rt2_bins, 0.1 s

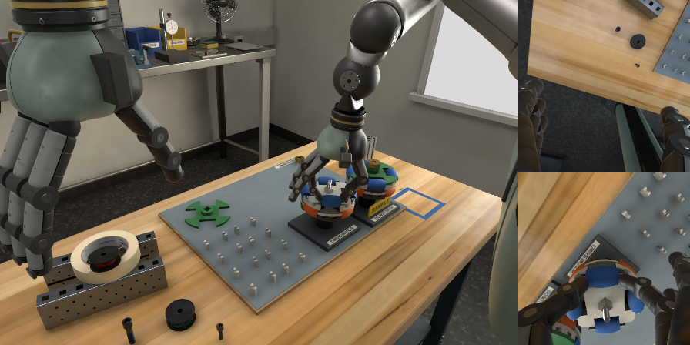R 391 -153 137, 6 4 -100, 86 51 7, 33, tips 0 -26 144, 23 78 145, 0 25 147, -23 78 145. L 430 279 338, 0 0 -100, 0 -100 0, 126, tips 0 76 145, 23 -74 147, 0 -74 147, -23 -74 147. Base. Camera 168 413 513, 51 -71 -49, -81 -58 0

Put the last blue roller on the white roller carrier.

0 128 128 126 128 128 128 218 128 128 128 128 128 128 128 128 128 128 128 128 128 128 128 128 128 128 0 128 128 128 128 128 128 128 128 128 128 128 128 128 128 128
